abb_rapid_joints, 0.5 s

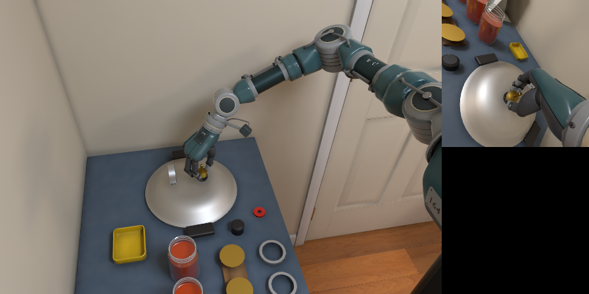R joints 55 81 -79 86 112 -35 -43, 501 -425 87, 0 0 -100, 86 52 0, 22, tips 16 27 124, 24 64 125, 6 65 126, -10 43 56, -22 42 51. Torso joints 772. Base. Camera 584 341 944, -13 -70 -70, -98 18 0
MoveAbsJ [55.1,80.8,-78.6,86.4,111.8,-35.0,-42.8], vmax, fine, tool0;
g_MoveTo 22.2;
Set_thumb [16.0,27.2,124.2];
Set_index [23.8,64.2,125.4];
Set_middle [6.5,64.7,125.6];
Set_ring [-10.5,43.4,55.6];
Set_little [-22.0,41.5,50.7];
Set_torso [771.7];
Set_base [0.0,0.0,0.0];

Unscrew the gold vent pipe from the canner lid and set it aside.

MoveAbsJ [61.0,64.8,-75.0,57.7,123.7,-78.5,-102.5], vmax, fine, tool0;
g_MoveTo 7.1;
Set_thumb [15.7,45.6,118.3];
Set_index [21.8,54.5,122.3];
Set_middle [5.8,55.4,122.1];
Set_ring [-10.7,43.7,55.3];
Set_little [-21.5,41.5,50.7];
Set_torso [770.7];
Set_base [0.0,-0.1,0.0];
